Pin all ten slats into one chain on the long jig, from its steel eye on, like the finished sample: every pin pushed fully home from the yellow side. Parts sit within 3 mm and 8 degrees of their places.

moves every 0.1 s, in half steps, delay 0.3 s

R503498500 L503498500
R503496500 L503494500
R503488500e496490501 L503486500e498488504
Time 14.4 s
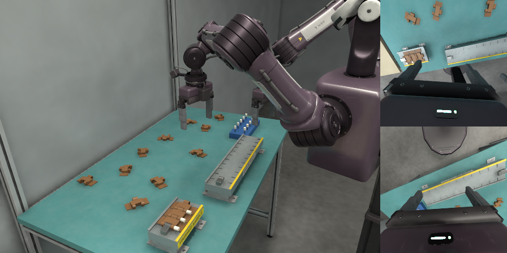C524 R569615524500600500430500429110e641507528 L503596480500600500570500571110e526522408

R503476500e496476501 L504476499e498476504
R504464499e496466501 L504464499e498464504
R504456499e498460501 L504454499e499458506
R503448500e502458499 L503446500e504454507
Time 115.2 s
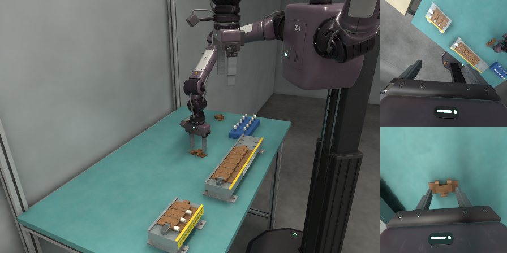C524 R505664558500600500422500563058e533549611 L522552449500600500489500599110e594478422

hold
hold
hold
hold
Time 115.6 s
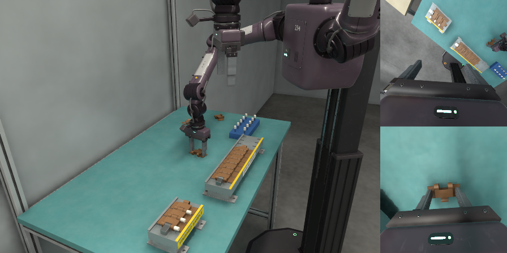C524 R504668557500600500422500563058e533552609 L522552449500600500489500599110e594478422

hold
hold
hold
R501490502
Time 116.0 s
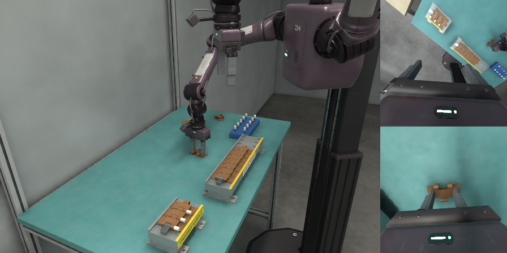C524 R504668557500600500422500563043e533552609 L523552449500600500489500599110e594478422

R504478502
R506452501500498500500
R513428497
R535418492500496500500
R561420486500494500500
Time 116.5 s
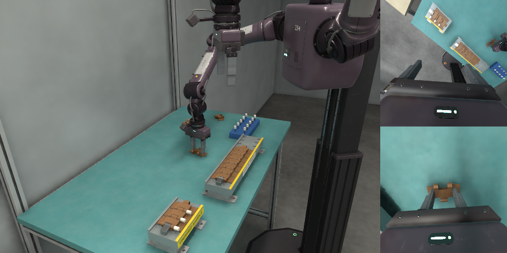C524 R505666558500600500422500563043e533551610 L522552449500600500489500599110e594478422

R586442478500492500500
R605466473502488499500
R614484471502486499500e494502489
R615496470499488498500e492508481
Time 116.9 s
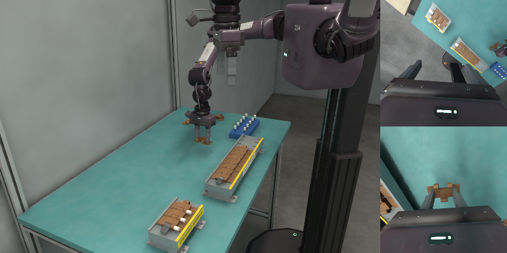C524 R512649556500600500420500560043e534543616 L522552449500600500489500599110e594478422

R612500470499488498500
R605500473500488500500
R584500480502490499500
R560500484
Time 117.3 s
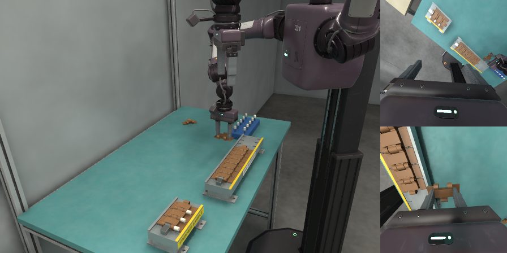C524 R536645549500600500415500553043e534543615 L523552449500600500489500599110e594478422

R533502493500498500500
R514504499
R506510501
R501512502
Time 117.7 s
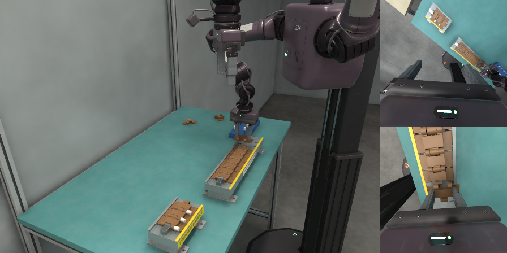C524 R554645544500600501412500547043e531548608 L523552449500600500489500599110e593477422

R501510502
R501506502
hold
hold
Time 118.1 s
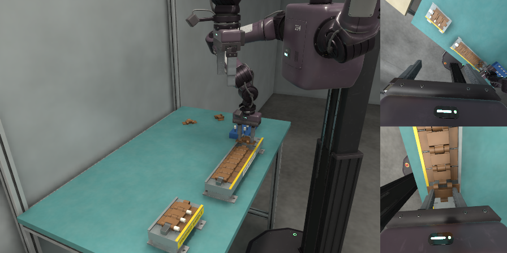C524 R556646543500600500411500546043e531550607 L522552449500600500489500599110e593477422

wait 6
R503500500500498500500
R504502502
R504504502
R501508502
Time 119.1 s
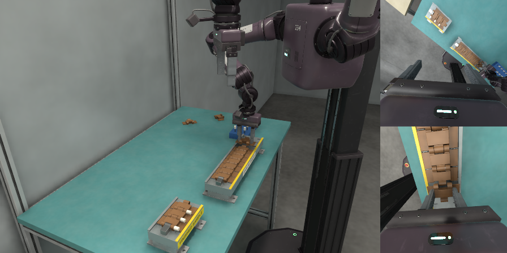C524 R556648543500600500411500546043e531550607 L523552449500600500489500599110e593477422

R501510502
R503510500
R501510502
R501510502
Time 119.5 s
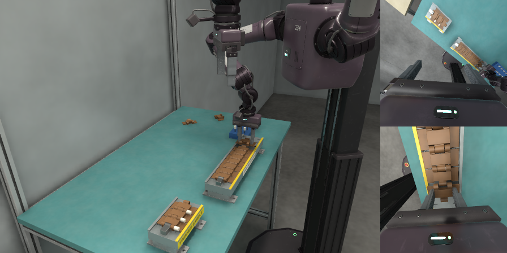C524 R556649543500600501411500545043e532551606 L523552449500600500489500599110e593477422

R501510502
R503508500
R503506500
hold
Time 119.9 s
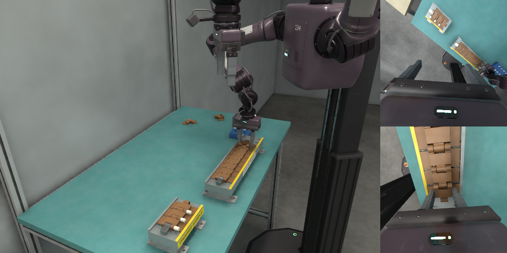C524 R556651543500600501411500545043e532552606 L523552449500600500489500599110e593477422

hold
R501500502
hold
hold
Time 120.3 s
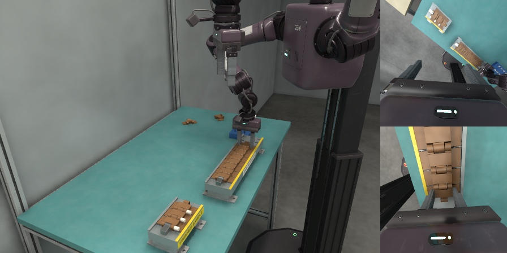C524 R556653543500600500411500545043e532553606 L523552449500600500489500599110e593477422

R503500503500500500512
hold
hold
hold
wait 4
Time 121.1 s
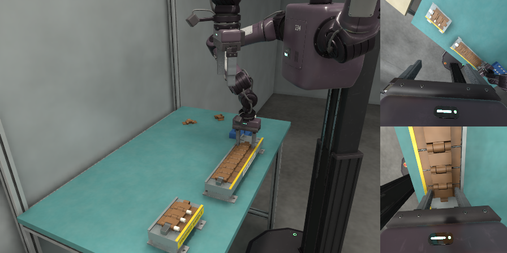C524 R556653543500600500411500545055e532553606 L523552449500600500489500599110e593477422

R503486500500500500503
R501474502
R499472506500502500500
R495476512500508500500
R483486532500520500500
R470496555500534500500
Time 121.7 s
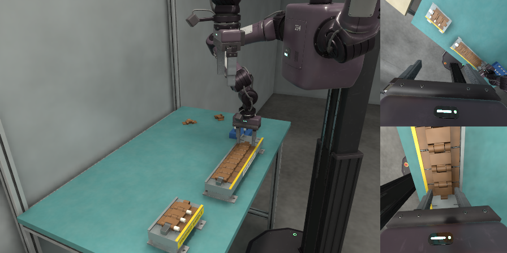C524 R556650543500600500411500545055e532552607 L522552449500600500489500599110e593477422

R458500578498550501500
R449500596498560501500e560472601
R446498604500566500500e568470595
R441498605500568500500e571472584
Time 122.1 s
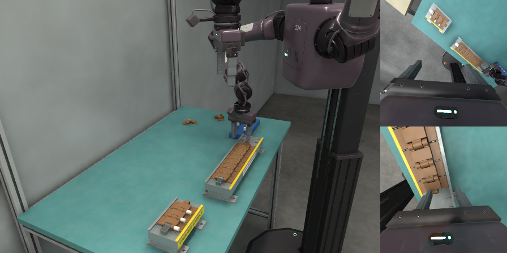C524 R551647552500600500422500563058e535548616 L522552449500600500489500599110e593477422

R440500604500566500500
R443500604500566500500
R443498604500568500500
R441498605501568502500
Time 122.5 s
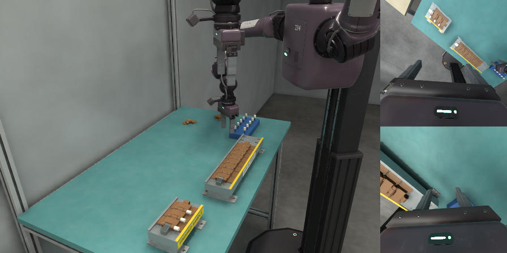C524 R538647576500600500463500593058e550542637 L523551449500600500489500599110e594478422

R441500605501566502500
R442500602500566500500
R443498604500568500500
R443498604501568502500
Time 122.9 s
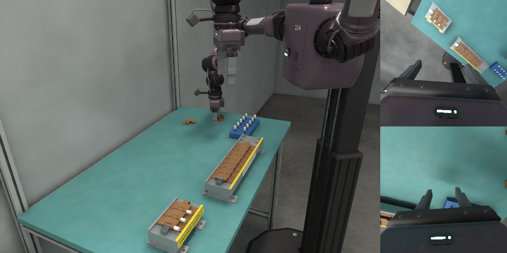C524 R525647599500600500515500599058e565539647 L523551449500600500489500599110e593477422

R445498603503566500500e492496496
R443500601502566499500e474500488
R442514600500566500500e463508481
R447532596501562502500e456522474
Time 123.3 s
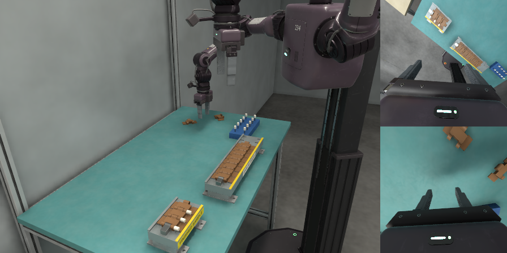C524 R512647623500600500563500578058e570538650 L522551449500600500489500599110e593477422

R455544581501552502500
R467546561501540502500
R480528535501524502500
R493508516501512502500
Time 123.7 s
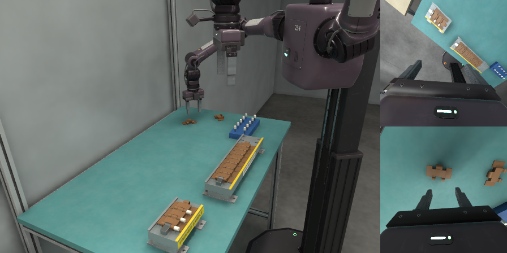C524 R501651643500600500590500543058e563540646 L522552449500600500489500599110e593478422

R499498506
hold
hold
hold
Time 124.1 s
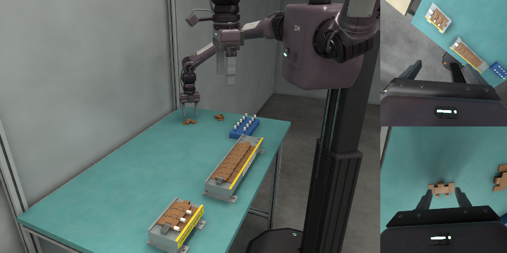C524 R495658653500600500597500523058e557545642 L522552450500600500489500599110e594478422

hold
hold
R505496496
hold
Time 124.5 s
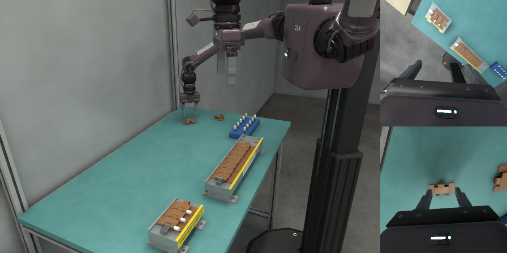C524 R495658653500600500597500523058e557545641 L522551450500600500489500599110e594478422

R503496497
hold
hold
R499514486
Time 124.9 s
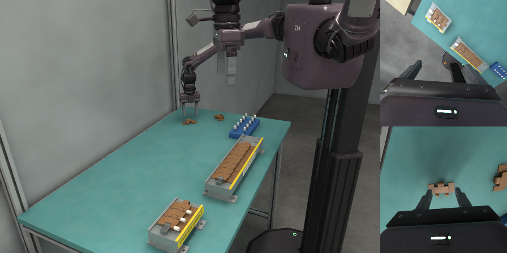C524 R496658653500600500597500523058e557545642 L523551449500600500489500599110e594478422

R495532475
R498538481
R499534493
R502524499
R503514497500500500472
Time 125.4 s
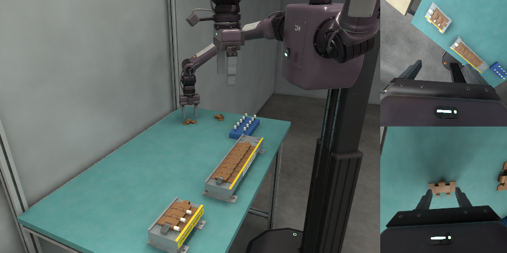C524 R495662650500600500597500523058e555548640 L523551450500600500489500599110e594478422

R503504497
hold
hold
hold
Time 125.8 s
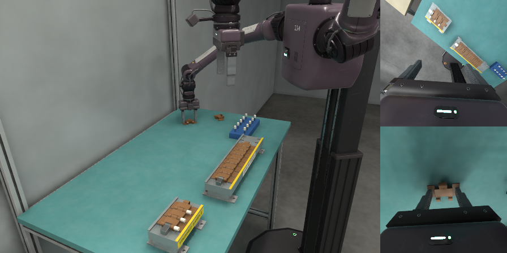C524 R494668649500600500597500523058e553551637 L522552450500600500489500599110e594478422

hold
hold
hold
R503490500
R504476499
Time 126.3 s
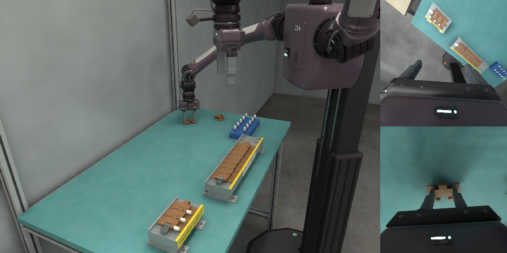C524 R494668649500600500597500523043e553552637 L522551449500600500489500599110e594478422

R505450493500502500500
R510426487
R523416471500506500500
R537420451500510500500
R551440427499514498500
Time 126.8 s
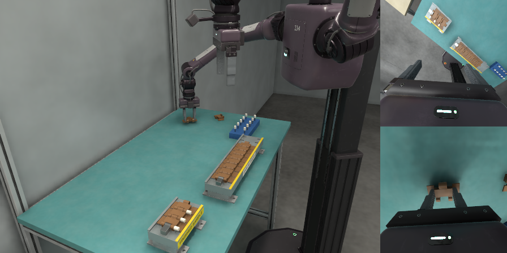C524 R495663649500600500597500522043e555548640 L522552450500600500489500599110e594478422

R563462409500518497500
R566482401500520497500e523490512
R569496399499520498500e514492507
R572500399500520500500
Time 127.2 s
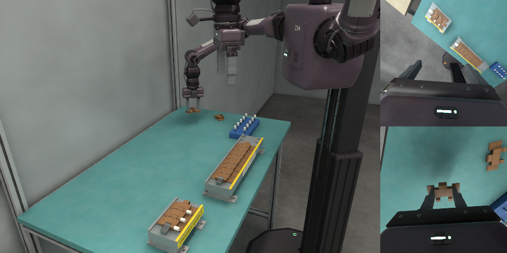C524 R502646639500600500599500515043e566540648 L523551450500600500489500599110e594478422

R572500399500522500500
R571498400499522498500
R571498400499520498500
R571500400499520498500
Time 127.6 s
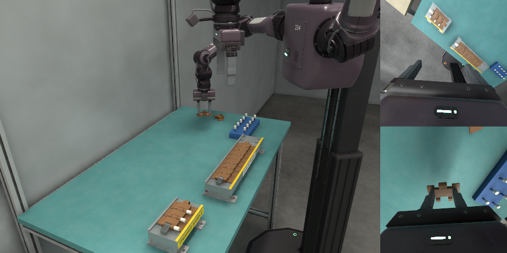C524 R514644619500600501600500502043e571538651 L522552449500600500489500599110e593477422

R569500399500520500500
R569498399500520500500e446520469
R571498400499522498500e438524456
R569498402500522500500e431534445
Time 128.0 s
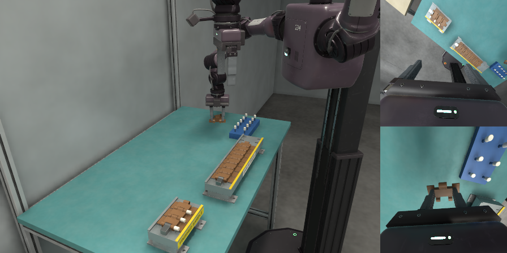C524 R530644597500600501599500485043e568541649 L523551449500600500489500599110e593477422

R572500402500520500500e429544429
R566500407499518498500e428538419
R558498419499518498500e431522409
R543498442500514500500e442504421
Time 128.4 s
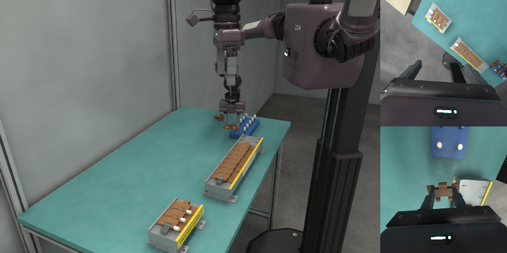C524 R545644574500600500595500470043e555547639 L522551449500600500489500599110e593477422

R529500463500508500500e460494442
R514504483e482496468
R506506498500502500500e495500491
R501510502
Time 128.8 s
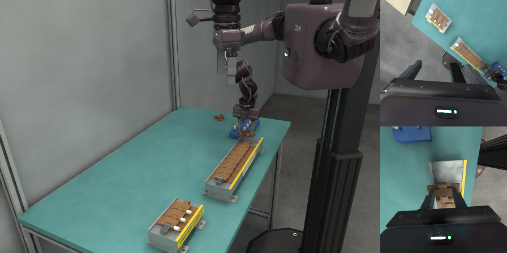C524 R558644555500600500590500457043e539552621 L522552449500600500489500599110e593477422

R501512502
R501508502
R503504500
hold
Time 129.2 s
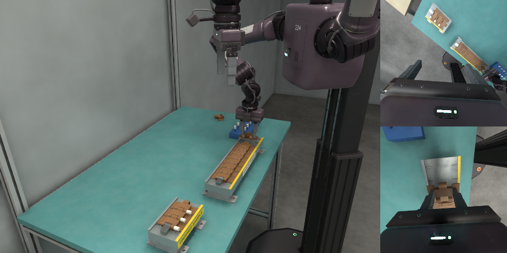C524 R560646551500600500589500454043e537553617 L523551449500600500489500599110e593477422

hold
hold
hold
hold
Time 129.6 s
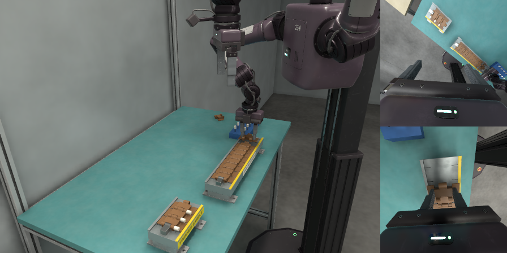C524 R560647551500600500589500455043e537553617 L523552449500600500489500599110e593477422

R501500504
hold
hold
hold
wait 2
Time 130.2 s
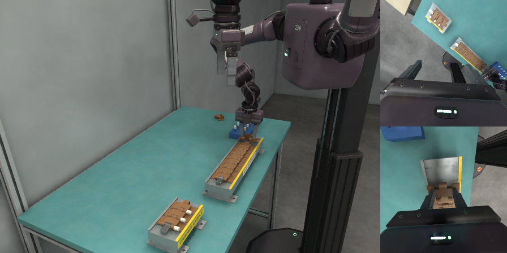C524 R560647552500600500589500455043e537553618 L523552449500600500489500599110e593477422

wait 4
R502500499
R502504499
R502508499
R503510500
R501510502
R501510502
R501510502
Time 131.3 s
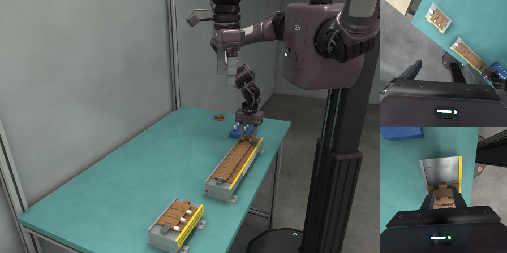C524 R560649551500600500589500455043e537554617 L522552449500600500489500599110e593477422

R503510500
R503510500
R501506502
R501504502
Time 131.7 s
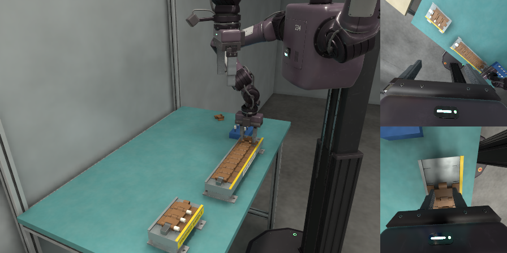C524 R560651551500600500589500455043e538555617 L523552449500600500489500599110e593477422

hold
hold
R503500500500500500512
hold
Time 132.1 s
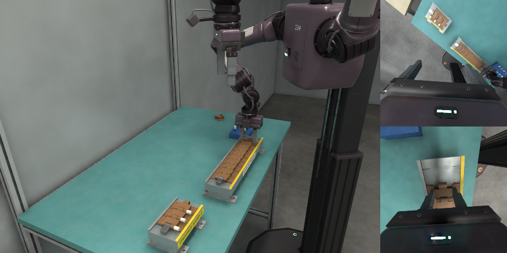C524 R560653552500600500589500455043e538556617 L523552449500600500489500599110e593477422

hold
hold
hold
hold
R501486502
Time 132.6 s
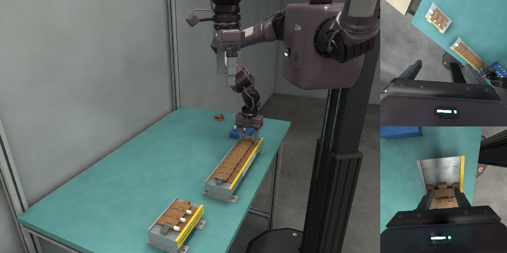C524 R560653551500600500589500455055e538556617 L522552449500600500489500599110e593477422

R501472502
R499472506500498500503
R500478516500492500500
R495488538500480500500
R491496562500466500500
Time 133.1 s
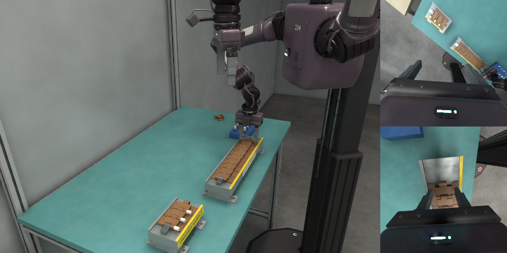C524 R560649551500600500589500455055e538555617 L522552449500600500489500599110e593477422

R487500588500450500500e558456592
R481500606500440500500e582450603
R479498613500436500500e604454598
R480498615500432500500e615458586
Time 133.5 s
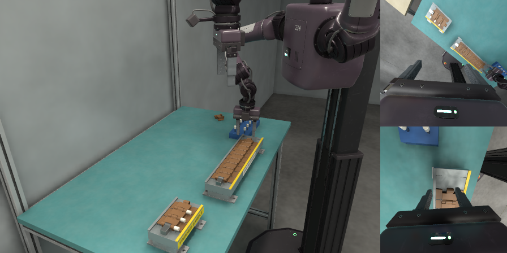C524 R558647562500600500597500474058e543550626 L522552449500600500489500599110e593477422

R480500615500432500500e620466570
R479500616498432501500
R477500617500430503500
R479500619501430502500
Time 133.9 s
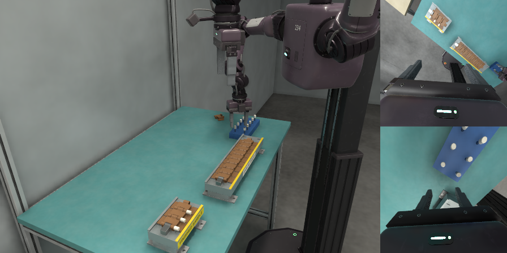C524 R554647587501600500597499523058e565540648 L523551450500600500489500599110e593477422

R479498619501430502500
R479498616501430502500
R479500616501430502500
R479500616501430502500
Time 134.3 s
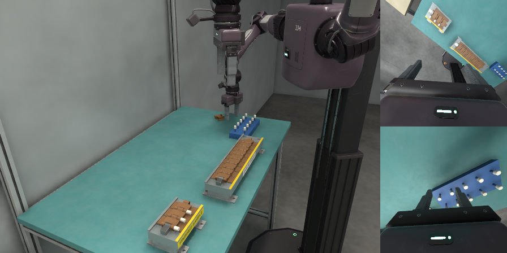C524 R549647614500600500572500569058e591535656 L523551449500600500489500599110e593478422

R479502616503430500500
R479510616502432499500
R481534606500436500500
R484554591501444502500
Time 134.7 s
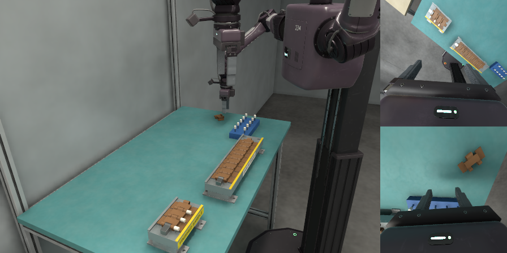C524 R544648640500600500527500596058e601533657 L522551449500600500489500599110e593478422

R488544564501460502500
R493522539501476502500
R498506517501488502500
R503498503
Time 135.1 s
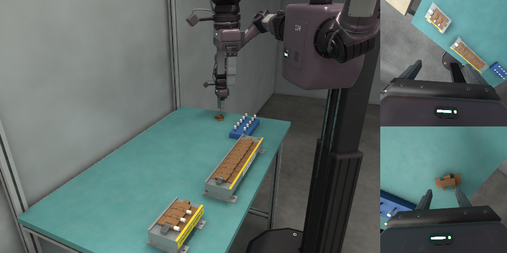C524 R540656663501600500482500598058e594534656 L522551450500600500489500599110e593478422

hold
hold
hold
hold
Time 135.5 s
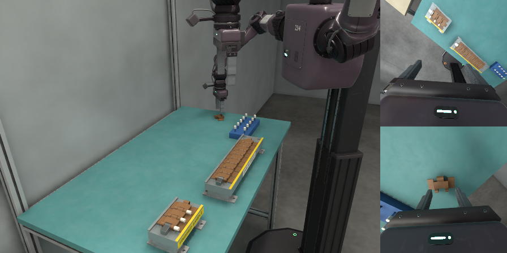C524 R539658667500600500474500597058e591535656 L523551449500600500489500599110e593478422

hold
hold
R503496495
hold
